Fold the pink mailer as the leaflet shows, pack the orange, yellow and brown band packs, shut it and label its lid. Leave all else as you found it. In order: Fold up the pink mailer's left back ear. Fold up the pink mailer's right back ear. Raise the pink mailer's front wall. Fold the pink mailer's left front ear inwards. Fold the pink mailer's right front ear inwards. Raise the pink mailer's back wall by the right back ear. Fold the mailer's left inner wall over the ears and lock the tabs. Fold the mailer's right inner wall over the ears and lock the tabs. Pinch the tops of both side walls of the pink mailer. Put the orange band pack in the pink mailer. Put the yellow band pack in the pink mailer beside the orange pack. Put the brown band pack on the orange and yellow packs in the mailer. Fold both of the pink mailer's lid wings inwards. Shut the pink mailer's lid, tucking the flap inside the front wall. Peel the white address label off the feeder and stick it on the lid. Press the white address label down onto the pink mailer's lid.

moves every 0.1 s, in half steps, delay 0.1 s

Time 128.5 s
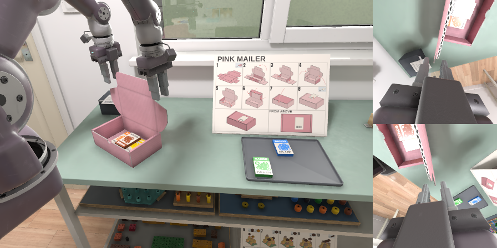C531 R476579423507600498564497577028e456478371 L429580460497600507436504423028e396482411

R499502498 L499500498
R499516498 L500516500
R498532501 L500532500
R498536501 L500538500
R498530501 L500532500
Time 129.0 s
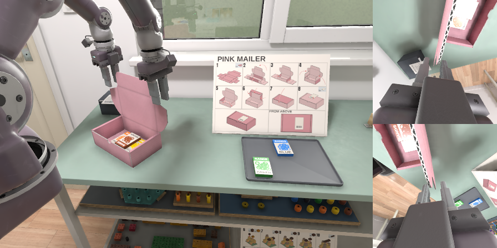C531 R476584423507600498564497577028e457480373 L429585461497600507436504423028e396484412

R500520500 L500522497
R499514498502500499486 L499512496501500502486
R496506495
R496500495500500500480 L496500495500500500486
R496498495
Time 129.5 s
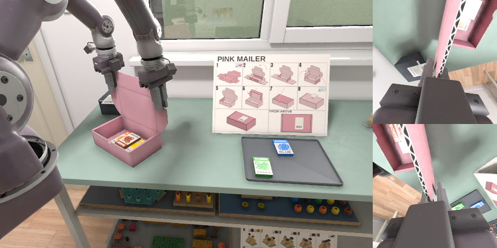C531 R476588423508600498564496577003e457483375 L429589460496600507436503423003e398487413

R496498495 L496498495
hold
R499498498500504500500 L497498497500498500500
R497498497500516500500 L497498497500486500500
R496498495500528500500 L498498494500472497500
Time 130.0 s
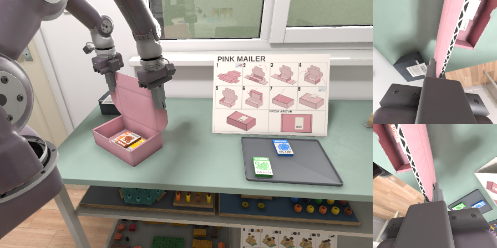C531 R475588423507600498566497575002e457483375 L429589460496600507438503422002e397487413

R494498492500532500500 L496498493500466497500
R492498491500534500500 L495500491499466498500
R491498492500536500500 L495500488499466498500
R492498494501536502500 L495500488499464498500
R492498494500536500500 L495500488499462498500
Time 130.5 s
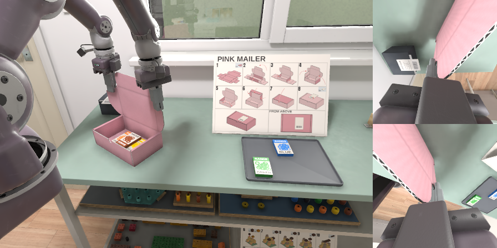C531 R474589421506600497585496552002e457483374 L428589458495600505464504407002e397486413

R491498495500538500500 L498500488499462498500
R491498495500540500500 L498500488499462498500
R489500496501540502500 L498500488499460498500
R489500496500540503500 L500500487499460498500
R490498498500538503500 L500500487499460498500
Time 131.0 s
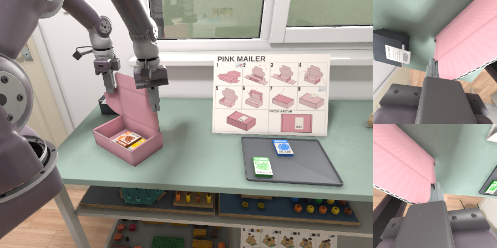C531 R472589420504600497598497519002e456482374 L427589456495600503500503400002e397486412

R490498498498538501500 L501500489497462497500
R489498499500540500500 L501500489497462497500
R489500499500540500500 L504500489499462498500
R489500499500538503500 L504500489500460497500
R489498499501538502500 L504500489500460497500
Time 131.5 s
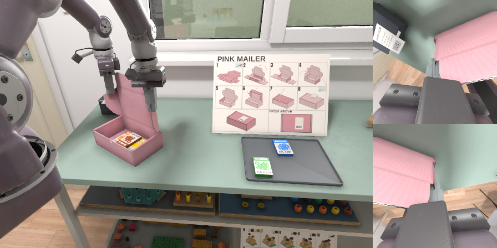C531 R469589420502600496598498482002e455482374 L428589453495600500535502406002e397486412

R489498499503538500500 L504500486501462494500
R488498502504540499500 L503500487502462493500
R487500500504538499500 L501500486502462493500
R485500497509536498500 L503502485505464491500
R482502494513534494500 L500504482510466487500
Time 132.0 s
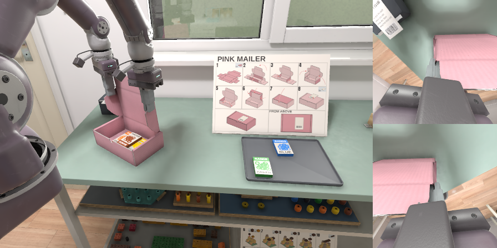C531 R466589421501600500586499449002e454481374 L428590450499600501566501425002e397484411

R480504491516532492500 L497506477512468483500
R481506487518530490500 L494508477513472481500
R483510483520518486500 L489510478518482480500
R485510481522506482500 L487514477520494481500
R485510484519502485500 L488512479517500483500
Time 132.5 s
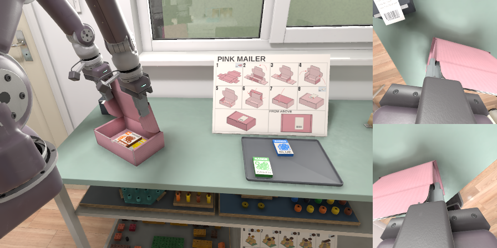C531 R462591418513598517572502430002e449477370 L427592445513598516582498443002e394478406

R487508487514500489500 L489510486515502487500
R488508489512500490500 L492506491514502491500
R488508489512500490500 L491508489514502491500
R491510489514498489500 L491510486514504489500
R491510489514496486500 L490512488515506487500
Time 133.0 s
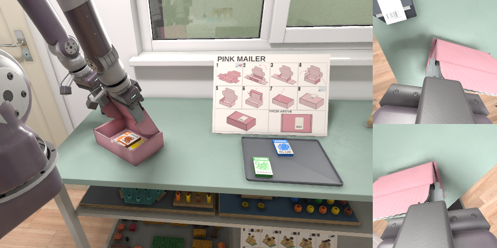C531 R459594414524593529572503431002e443481362 L424595443523593529582497443002e392477403

R491510489513496487500e482528466 L491512489515506490500
R495506494509498492500 L495508491509504495500
R499500498503500497500 Le445546426
Le408582381
L495500491501502502500e426568403
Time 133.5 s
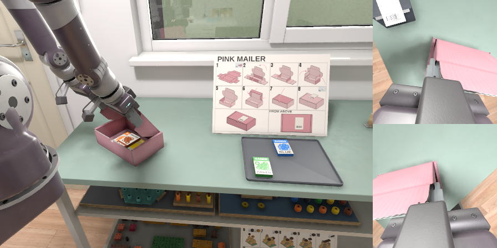C531 R458596412530588537574503433002e439487354 L423597442530588536580497441002e388481400

Re500494510 Le453546440
hold
hold
L503500500
Le498502501
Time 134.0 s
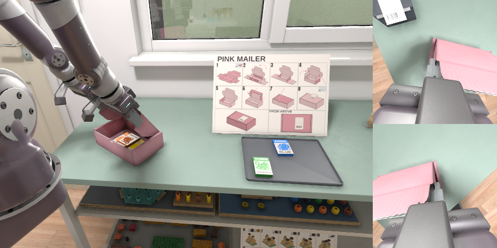C531 R458596412529588537574503433002e439486354 L422597441529588536580498441002e379489388

Le496506498
Le493508495
Le517482524
hold
hold
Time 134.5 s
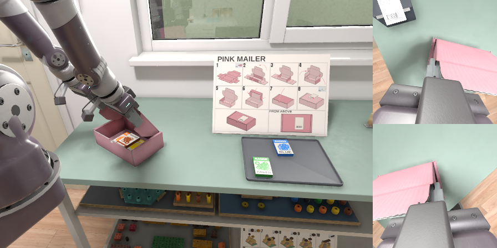C531 R458596412530588536574503433002e439486354 L422596441530588536580497440002e381487390

L500502497
hold
L499500496500502500515
L499500498
L496498501
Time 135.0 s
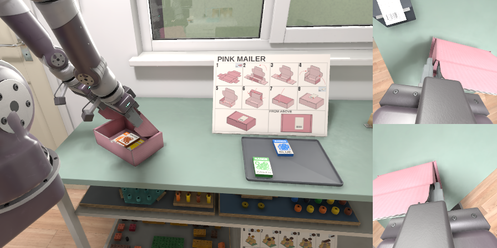C531 R458596412529588536574503433002e439486355 L422597441530588536580497440017e382486392

L491488495
L484480487500500500496
L481470480498500504500
L480464470495502507491
L484456459490504510500
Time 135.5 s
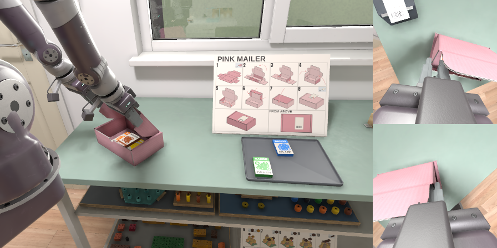C531 R458596413529588536574503433002e439486355 L419592438529589535580498440017e380482390

L489456458489506512500
L494472471
hold
L499498496498500501500
L501488492495502504494
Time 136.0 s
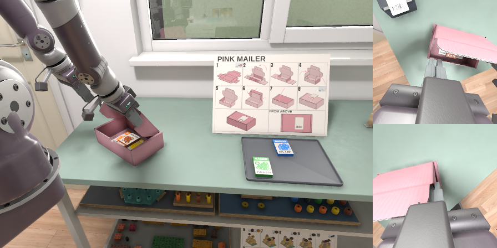C531 R458596413529589536574503433002e439486355 L417585432524592529578499438006e380471387

L508468481491504505500e500474490
L519454476485506504500e492476481
L536448481480506498500e493482485
L554456490479506494500
L567474500484506490500
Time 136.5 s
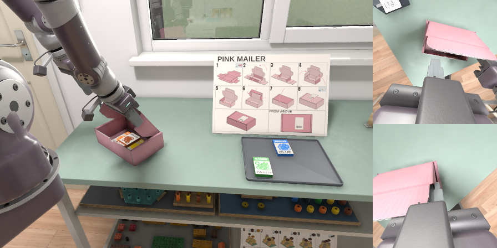C531 R458596412530588536574503433002e439486355 L422576428524596518576493435000e379466385

L561490505491506489500
L542500504495504491500
R499498498502500499510 L523502502498502494500
R500498497502500499507 L507504499
R502498496502500499510 L502504499
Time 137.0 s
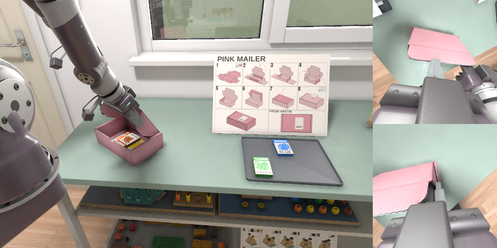C531 R458596412530589536574503433012e439486355 L433574429530595510573484433000e383469388

R502494496
R497488490
R489478480
R488476479
hold
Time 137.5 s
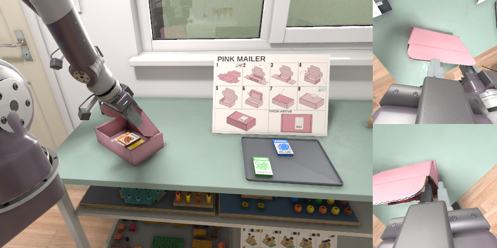C531 R457593410530588537574503433016e439484352 L433575429530595510573484433000e383469388

hold
hold
hold
R500498497
R502498496498500501497
R515496487488498505500 L494508492497502500500
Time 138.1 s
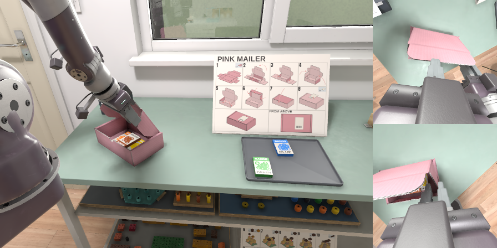C531 R456592409530588536574503433016e438482351 L433575429530595510573484433000e383469388

R531492477475494507496 L487516487497504500500
R533492481469492510500 L483522483496504501500
R528498490469490510500 L480526482494504499500
R525506508478482508500 L479530481493504501500
R524510527489472509500 L479532478493502501500
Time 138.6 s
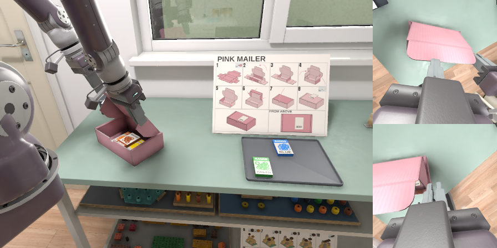C531 R463591405522596519578495437009e446474363 L430578425532595507571481432000e382470388

R530516546495464509500 L480530475493502501500
R534522557496462508491 L480530475493502501500
R531526563498462507500 L481534477
R526524564498462507500 L482536478494500502500
R512522568498462507500 L482536478493500501500
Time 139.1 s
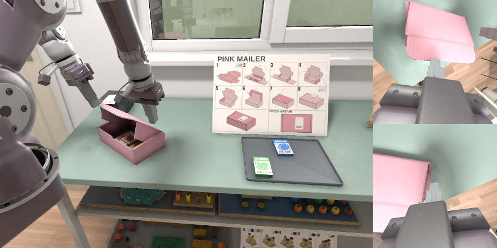C531 R471597417510598517593497464000e456481372 L425586420531595501570478432000e381474389

R496520573498462504500 L484538480493500501500
R478518580498462504500 L483540483494500502500
R465520583498462504500 L486538486
R457522577498462504500 L489540486497500503500
R454526566498462504500 L490540488495500504500
